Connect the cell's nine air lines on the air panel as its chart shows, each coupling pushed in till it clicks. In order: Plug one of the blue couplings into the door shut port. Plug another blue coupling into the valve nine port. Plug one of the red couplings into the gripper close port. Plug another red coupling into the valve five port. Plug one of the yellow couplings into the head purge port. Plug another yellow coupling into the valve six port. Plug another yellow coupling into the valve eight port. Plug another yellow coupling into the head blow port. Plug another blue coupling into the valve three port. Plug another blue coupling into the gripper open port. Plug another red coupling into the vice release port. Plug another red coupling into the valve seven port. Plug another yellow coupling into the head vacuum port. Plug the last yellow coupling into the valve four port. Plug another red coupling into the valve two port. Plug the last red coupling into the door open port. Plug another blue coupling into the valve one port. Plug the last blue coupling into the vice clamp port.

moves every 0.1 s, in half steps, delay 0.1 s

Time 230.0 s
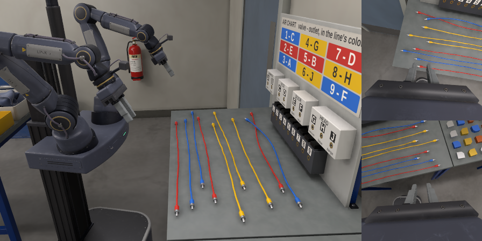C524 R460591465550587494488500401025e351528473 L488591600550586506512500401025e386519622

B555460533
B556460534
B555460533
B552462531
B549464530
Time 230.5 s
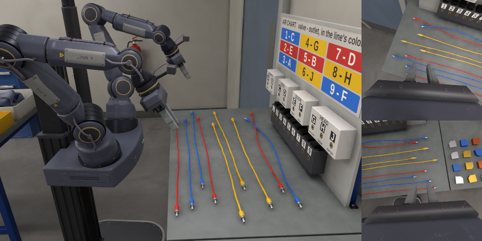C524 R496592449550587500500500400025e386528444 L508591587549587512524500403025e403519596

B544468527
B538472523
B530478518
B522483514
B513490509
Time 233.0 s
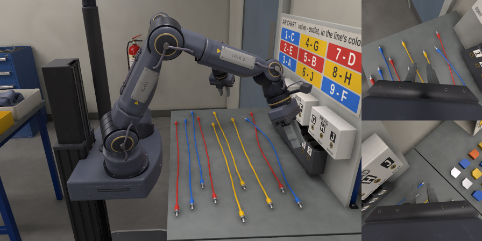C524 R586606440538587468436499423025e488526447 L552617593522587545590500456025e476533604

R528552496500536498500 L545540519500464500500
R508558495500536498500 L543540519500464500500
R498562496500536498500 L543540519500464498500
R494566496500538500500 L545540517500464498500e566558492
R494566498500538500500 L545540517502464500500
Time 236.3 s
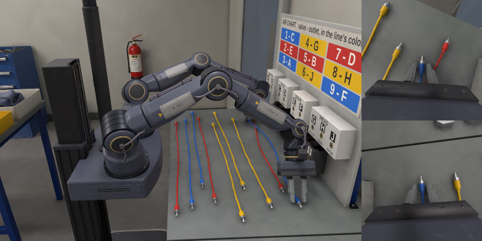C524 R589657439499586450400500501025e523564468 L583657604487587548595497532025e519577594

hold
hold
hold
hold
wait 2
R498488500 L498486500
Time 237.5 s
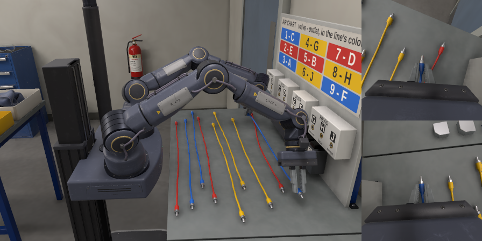C524 R589646439500586450400500499014e520558468 L582646604488587549596497529014e517571594

R474430498500478500500 L477430486500532502500e463444517
R470432496500474500500 L477432482500536502500e459442515
R468434496500472500500 L475432482500538502500e455444515
R468432496500472500500 L475432482500540502500e453446515
R468432498500472500500 L477434482500540502500
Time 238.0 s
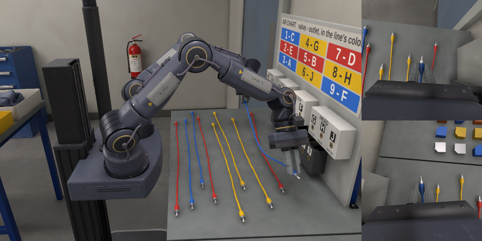C524 R582628439512586451403500477014e507540464 L576628599503586550600498497014e506555599

R470434498500472500500 L477434480500538502500
R470434498500472502500 L477434480500540502500
R468434496500472502500 L475434480500540502500
R468434498500474500500 L474434478500538502500
R470436498500472500500 L476434476500538500500e449468509
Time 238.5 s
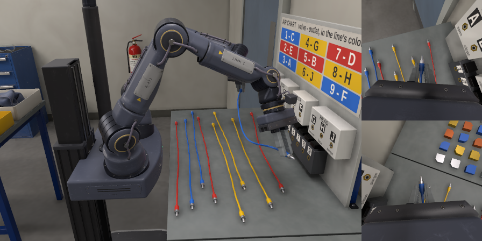C524 R574610438524587456412500453014e491527457 L570611594520586546592499461014e492542601

R478448505502470500500 L484444465500538500500
R487462515502470498500 L495458448500538502500
R502486526504468496500 L511476421500538502500
R515506537506466496500 L521488400500538500500
R521518541506464494500 L529498390500536500500
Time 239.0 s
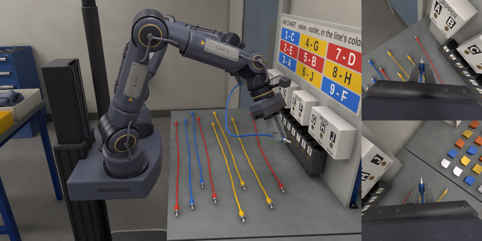C524 R571601442537587466429503430014e478521449 L569600580534587537573500432014e484536601

R523520547506462494500 L530502384500538500500e552522474
R521520545508464495500 L530502386500536500500e554526472
R521520549508464495500 L530502384498536498500e554526464
R521522547508464495500 L530502384498536498500e551524456
R521520547508464495500 L528502386500538500500e551526452
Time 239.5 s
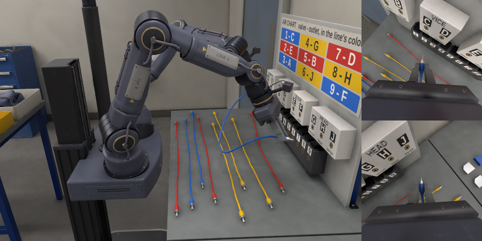C524 R577607454549586485456510411014e479522447 L578601550544587523547500412014e497541593

R519520547510464497500 L530502384500538500500e553530448
R519520547510464497500 L528502386500536498500e548530445
R519520547510464497500 L528502386498536498500e544530441
R521524547508464497500 L529504390500536498500e542532439
R525538540506472500500 L526508412500528500500e535532448
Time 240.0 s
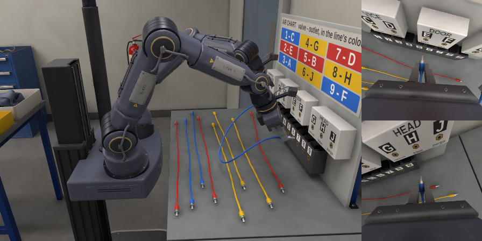C524 R583613467551585509488518402014e485526442 L587601519549587507515500401014e510548579

R535554538506478500500 L524514434500520500500
R542572531504488500500 L522522466498512498500
R546580523 L521526489
R544582521 L524528500
R539572517 L526524502
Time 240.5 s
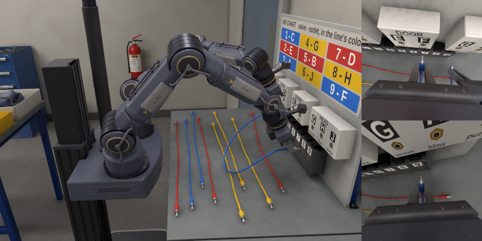C524 R594631475549585519501521402014e501536441 L594607507550586500501500400014e516555570

R529550510 L522516503
R518528505 L516508501500500500500
R506508502
R500502502 L500498500
hold
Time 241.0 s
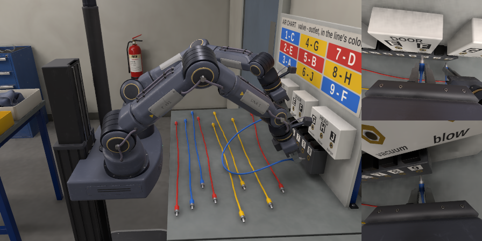C524 R600641477550585519501521402014e510545444 L599610507550587500501500400014e519558567

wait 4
R498496502
hold
hold
hold
R508498501500498496500 L510498501500502496500
R518496503500498494500 L522498501501502492500
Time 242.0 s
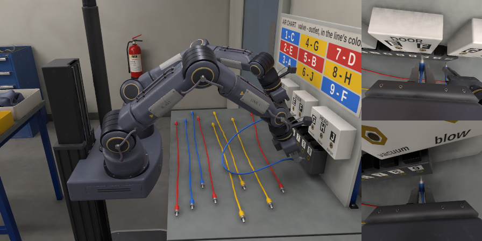C524 R600640477550585519501521402014e510545445 L599610507550586500501500400014e519558567

R520498503 L524498502
R518498501 L518498501
R518498501 L518496501
R522496501 L520498501
R524496500 L524498500
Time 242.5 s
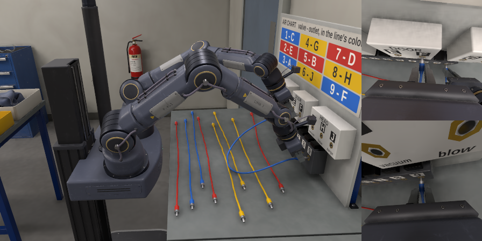C524 R604640478551584519502521402014e512548445 L604610507553585501500501400014e520560564

R524496500 L524498500
R524496500 L522496501
R520496501
R506496500 L504498502e501504512
R498498500 L498500500
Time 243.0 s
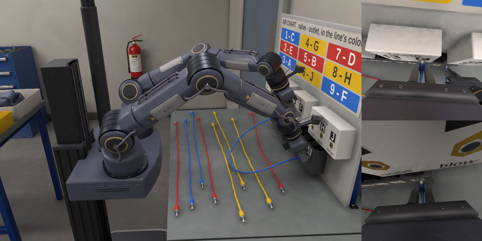C524 R606640478550585519502521402014e514550445 L606610507551586501500501400014e521562562

R496498500 L496500500
hold
hold
R498498500500500498510 L498500502500500498510
hold
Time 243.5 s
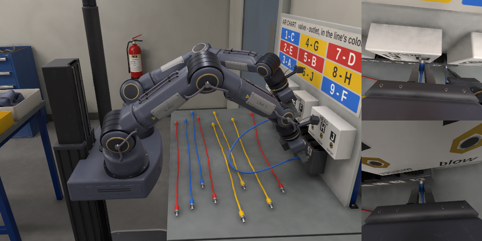C524 R606640478551584519502521402014e513549445 L606610507553585501500500400014e521562564

hold
hold
L496498500
R498498502
R498496502 L496494500
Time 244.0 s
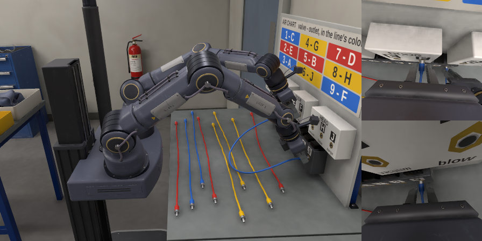C524 R606640478552583519502521402024e513549445 L606611507553584501500500400024e521562564

R492488499 L490484501
R486478495 L482472503
R477468491500502500500 L471464518498494500500
R471462490498506500503 L468468538498488502500
R469460484498512500500 L474488564500478502500
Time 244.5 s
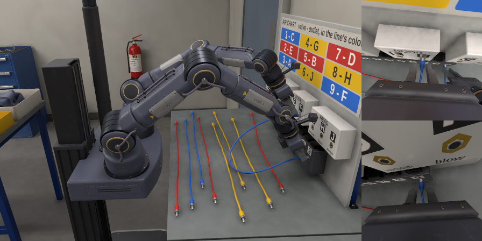C524 R604636477552583519502521402024e510545444 L603606508554584501502500400024e519558566

R467462480496516502505 L482512585500468500500
R468468476496520502500 L489528601498462500500e489496549
R468472478496524500500 L491532605498462500500e491502549
R468474474494528502500 L491536609500462502500e491502545
R468474474494528502505 L491534605500462502500e489500539
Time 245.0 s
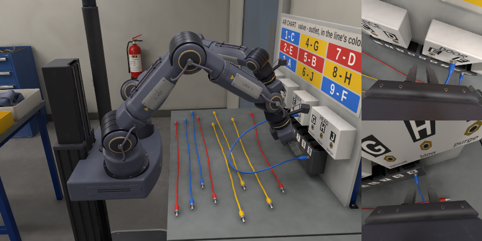C524 R596628471554584508486518403029e501535449 L598609531551585515530499405024e514554579

R468476472494530502500 L489536607498462500500e490502537
R468476472494530502500 L489536607498460500500e490506537
R470480474494528502500 L489534605498460500500e494510532
R472488476496528502504 L491534603500462500500e494512530
R474498478496530502500 L489534603500462500500
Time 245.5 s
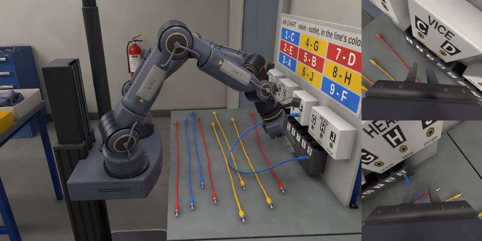C524 R588621464552585490461513409034e493528459 L596619559542586530562498421024e511554589

R477508482494530504500 L489536605500462500500
R483524487494528504500e517512537 L489534601498462500500
R489536491496528504500 L489534603498462500500
R493548492496530504500 L489536605500460500500e502528528
R494552494496530504500 L489536601500462500500
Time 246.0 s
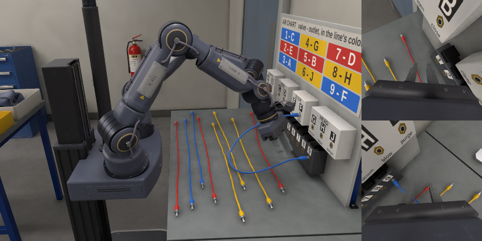C524 R584626460544586474437508422038e494529468 L594628587529586542585497447024e509557596

R494556496496528504500 L487536601498462500500
R494556496496528504500 L487534603498462498500
R494556496496528504500 L489536599500462498500
R494552496498526502500 L494538589500466500500e515548513
R494546496498524502500 L502546564500474500500e520556507
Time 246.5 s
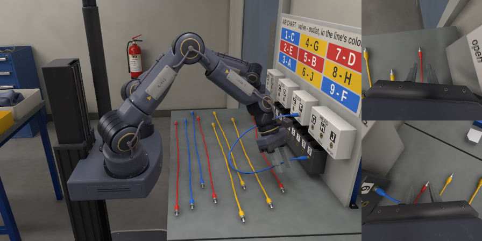C524 R583641459531586460419503442038e503540480 L591639614513586549598496480024e510565602

R494540496498522504500 L507550544500482500500
R496530496500516504500 L511542519
R496522496500512502500 L510530505
R498510498 L504512498502500498500
L500502498
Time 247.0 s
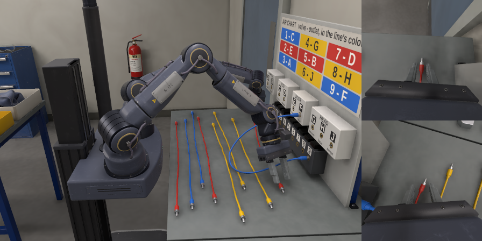C524 R582650458521587455410500457038e509548485 L593650625505587549600497494024e514576603

R498498498
hold
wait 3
R498498496
hold
hold
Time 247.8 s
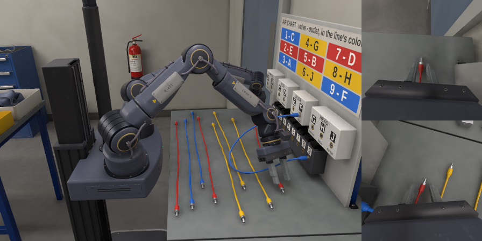C524 R582651458521587455410500457038e510548485 L593651625506586550600496494024e515577602

hold
R500512498500498500500 L498510498
R500524498 L498522496
R500530500500496500500 L498528496
R498526500500496500500 L498522498500498500500
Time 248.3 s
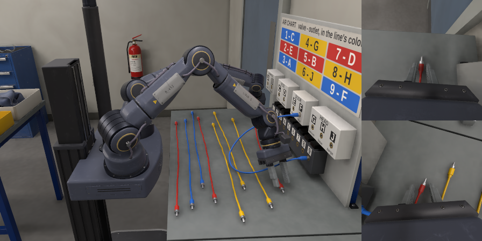C524 R582654458522586455410500456038e511550486 L593654624506586550600496495024e515578602

R498516498 L498514498
hold
R498500498
L498498496500500500476
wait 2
L498498498
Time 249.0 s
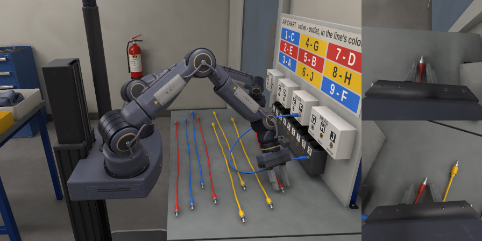C524 R582657458522586455411500455038e512552486 L593657624505586550600496495024e516580602

hold
hold
hold
R498500498502498500462
hold
R498500498500500500500
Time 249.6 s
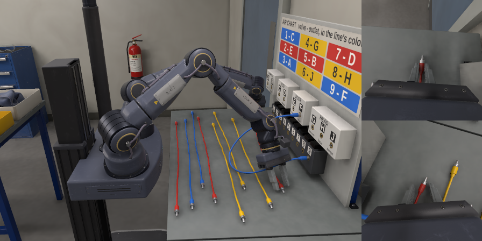C524 R582657458523587456411500454037e512552486 L593657624505586550600496495014e516580602

hold
hold
hold
hold
hold
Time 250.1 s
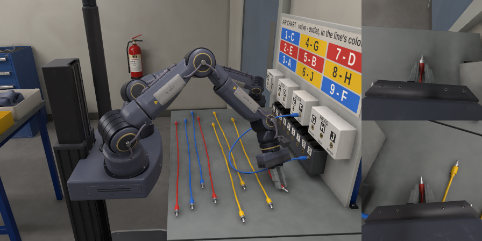C524 R582657458523587455411500455014e512552486 L593657624505587550600496495014e516580602

R498488496 L496486498
R498474498 L492472499
R494454500 L482452497
R486440501 L470440496500502500500
R464442502 L447440494500504500500e458440529
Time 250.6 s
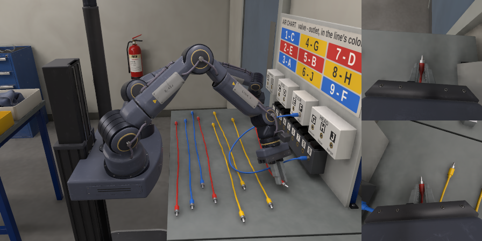C524 R581651459523587456411500454014e510549485 L591650624506586550600496495014e514576603

R442454502 L425454493500506502500e444438538
R422464503 L406464496500506502500e432432539
R412472500 L394472497500508502500e426430533
R404478498 L385476496500508502500e418430528
R404478498 L383478496498508504500
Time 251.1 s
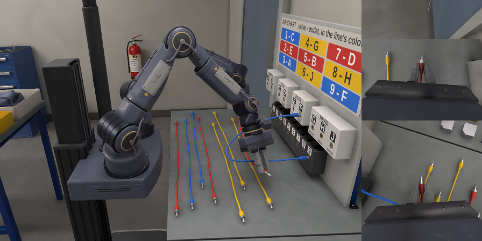C524 R564640459523587456411500454014e496535485 L569640623508586550599497489014e498557611

R404478500 L383478496498508504500
R406478500 L385478496500510502500
R406478498 L387478496500510502500
R408478498 L389476495500508504500e413442484
R420474501500498502500e434468474 L403472494500510504500
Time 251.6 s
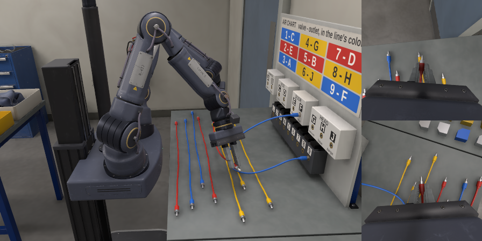C524 R538635459523587456411500454014e477524485 L539634622511586549598499480014e474539612

R440468506500496502500e440472466 L425468495500516502500
R481454513500490500500e453478459 L470454494500522500500
R520440523500482500500 L512440493498530500500
R548432527500478500500 L548430493498536502500
R562428530500476500500 L564426492500538500500
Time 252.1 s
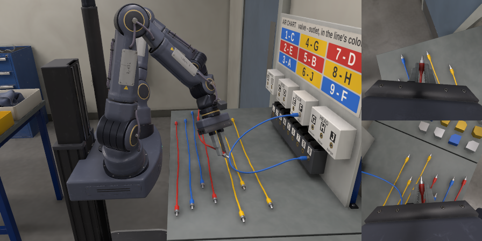C524 R532623463527587458416500446014e462517476 L530623621520587546592500460014e456526603

R568424531500474500500 L570422491502538500500
R568424533500474500500 L567424489502538500500
R567432538498472498500 L567428487500540500500
R565444544498472500500 L567438485500540500500
R560468560498470500500 L567456479500538498500
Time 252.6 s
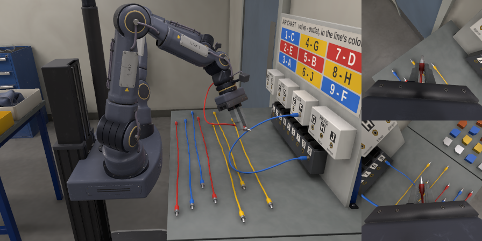C524 R550604473536587465432499427014e463516469 L548603618534587536572500431014e455525601

R557492576498468502500 L564478472500538498500e530524530
R554512591496464502500 L562492466500538500500e538530535
R551522597494464502500 L562500464500536500500
R551526601494464502500 L563502460500536498500
R551526601494464502500 L563502460500536498500
